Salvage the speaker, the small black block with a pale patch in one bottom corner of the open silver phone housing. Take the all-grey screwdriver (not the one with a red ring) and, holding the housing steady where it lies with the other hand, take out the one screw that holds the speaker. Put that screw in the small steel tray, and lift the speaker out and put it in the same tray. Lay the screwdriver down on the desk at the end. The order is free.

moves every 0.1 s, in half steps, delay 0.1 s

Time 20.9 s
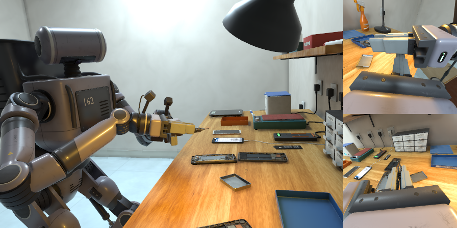C511 R511547431597522513513501401013e405558381 L495555427518514403402500481000e461578540

R500500500500500500490 L499500506
R500488500 L493500543
R500472500 L487504583500500500536
R500462502 L496510601504502501500
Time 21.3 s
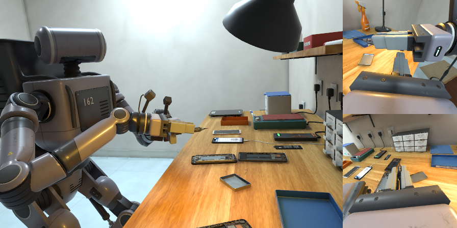C511 R511546431597522513513501401013e405558381 L494555432519514403402500481000e461580543

R500464500 L513514595508506501500
R500478500 L542520580516514501500
R500490500 L564526565524520502500
L582526556528524502500
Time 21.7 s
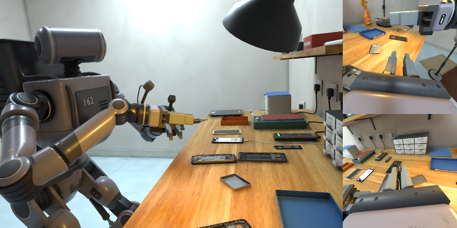C511 R511540431597522513513501401013e407555380 L498558450512522403401502488035e464580561

L587526552528524501500
L589526553526524500500
L585528548526522500500
L575536534522518502500
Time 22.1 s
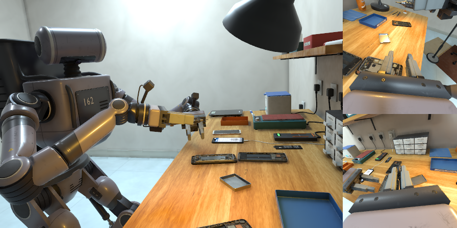C511 R511540431597522513513501401013e407555380 L516564461495541409400501506036e476567566

L564544516516514501500
L547550499510508500500
L528544488
L512530488
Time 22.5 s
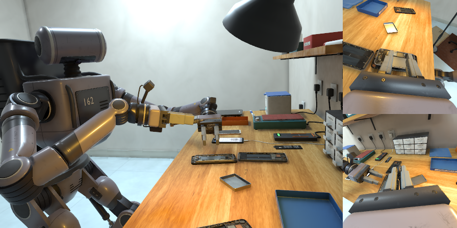C511 R511540431597522513513501401013e407555380 L528573464487550414401500515036e482558558

hold
hold
hold
hold
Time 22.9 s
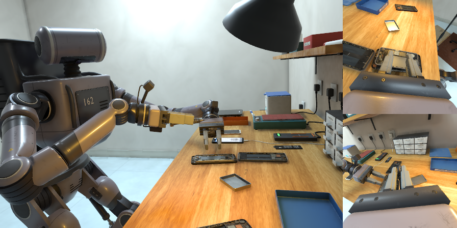C511 R511540431597522513513501401013e407555380 L529576462487550414401500515036e482558556

R499502504500498500500
R499504508500496500500
R498506514502492500500
R497506520504490503500
R496508524504488503500
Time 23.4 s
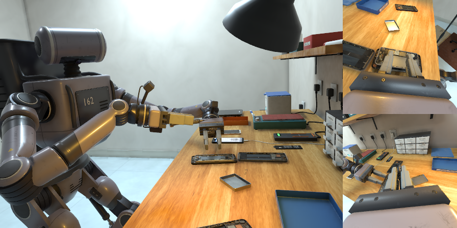C511 R511541432596522516516501401013e407555380 L529576462488550414401500514036e482558556

R496506528504486503500
R493510529506484503500
R491508533506482503500
R488510535506482503500
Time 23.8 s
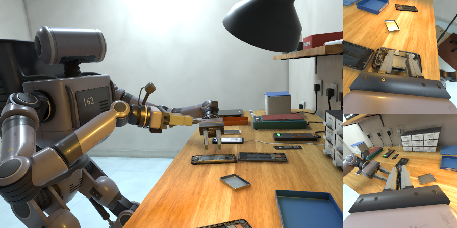C511 R510542438594524525525505403013e407555380 L529576462488550414401500514036e482558556

R488506537505482505500e500500500
R486506536507480505500e500500500
R486504538507480505500e502496498
R484502538507480507500e505492497 L500500500
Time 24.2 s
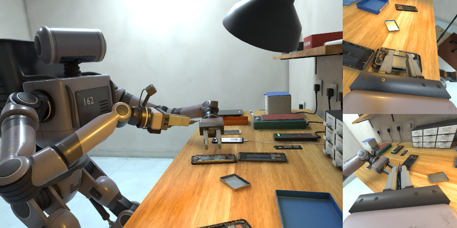C511 R507544445589525539538510408013e407555380 L529576462488550414401500514036e482558556

R484498538507478507500e506490499
R482498538507478507500
R479496539507478509500
R477492541508478511500
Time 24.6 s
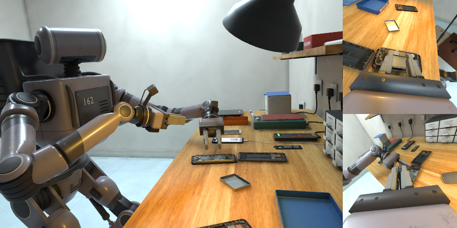C511 R504544453580527553550516415013e408553379 L529576462488550414401500514036e482558556

R477488541508478511500
R475484541510478514500
R473480540510478516500e519472497
R474472538511480520500e521458493
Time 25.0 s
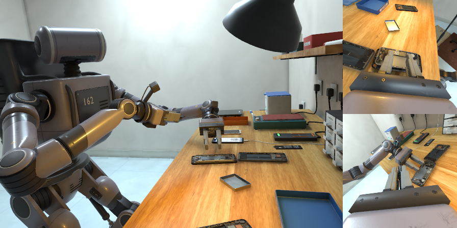C511 R499542462568530567561526425013e411550379 L529576462488550414401500514036e482558556

R476466533511484522500e520448491
R480468525511488520500e516438490
R485470518509492518500e510434489
R492474511507496517500e508430491
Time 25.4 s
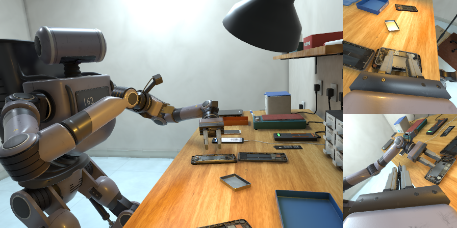C511 R494536469555533577565541436013e415539378 L529576462488550414401500514036e482558556

R495476507506498515500e503428492
R497478504506502515500e497432491
R500476502508504515500e496432497 Le500500502
R502476500508504515500e498430502
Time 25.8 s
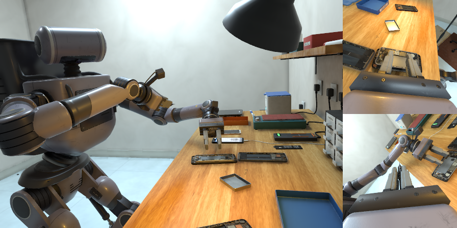C511 R492531470550535579560551439013e416525376 L529576462488550414401500514036e482558556

R505476497508506515500e493428503
R507476495507510517500e493426507
R509478493509512518500e490424511
R511480492509514518500e488422514
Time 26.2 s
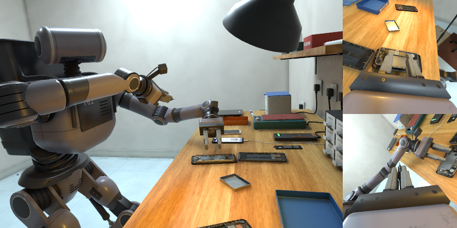C511 R493526470550537579550561439013e414510376 L529576462488550414401500514036e482558556

R514482488509516518500e487426518
R516484486510516516500e486428522
R518488487510516514500e488434524
R518490487510518514500e490440527
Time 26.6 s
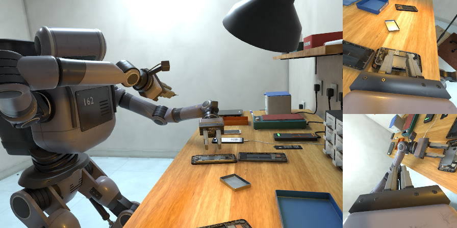C511 R496522468553538576536571440013e412495380 L529576462488550414401500514036e482558556

R516492488508518513500e492450525
R518494487508518511500e494456525
R519498485510516512500e496462524
R519500485510518512500e496468524
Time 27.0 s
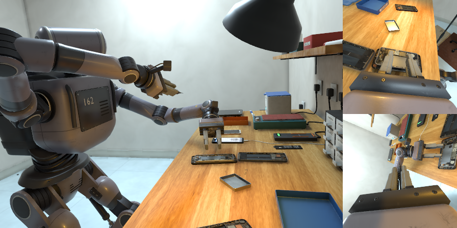C511 R500520465559538571521578441013e410484385 L529576462488550414401500514036e482558556

R519500485511518510500e498472522
R520502487511518510500e501476520
R521504485511518510500e503482517
R519506485511516510500e504488513
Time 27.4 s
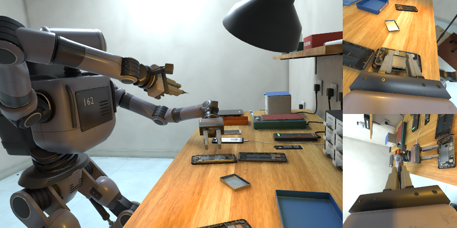C511 R504520462565537566508583445013e410478389 L529576462488550414401500514036e482558556

R516508486511516508500e505492509
R516510486511516508500e507496507
R516512488511514508500e508502503
R516512488511514508500e509510497
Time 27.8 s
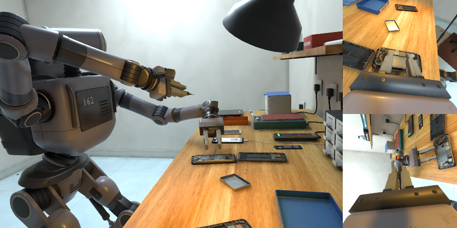C511 R508522459570536561497587451013e411476392 L529576463488550414401500514036e482558556

R516514488511514506500e510520489
R514514490509512506500e510536477
R509514493508508503500e512556463
R507512493508508503500e511570457
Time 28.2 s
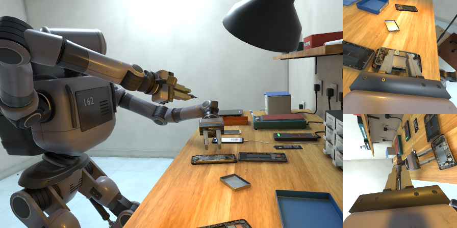C511 R511524457574536557488590459013e413480390 L529576462488550414401500514036e482558556

R505512495508506503500e509574459
R505510495506504503500e509574467
R507510495506504503500e508570473
R507512493506506503500e509566479
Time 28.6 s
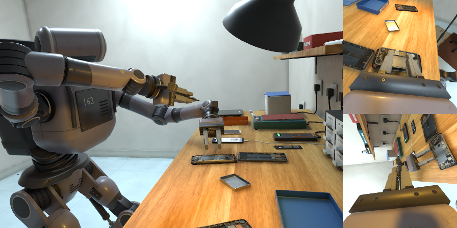C511 R512527456576535555485592464013e415495382 L529576462488550414401500514036e482558556

R507514493508506503500e507562483
R505514495508506503500e506560487
R505516495506504503500e506556491
R503516496506504503500e507552495
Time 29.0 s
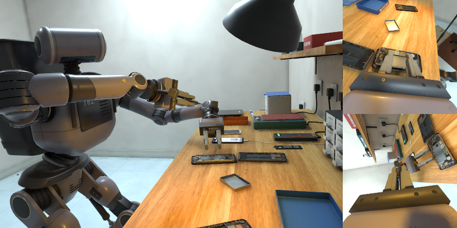C511 R514530455577534554481593469013e416508378 L529576462488550414401500514036e482558556

R503518496508504501500e503552494
R502516498508504501500e503548496
R502516498506502503500e502544498
R500516500506502503500e502544500 Le498502500
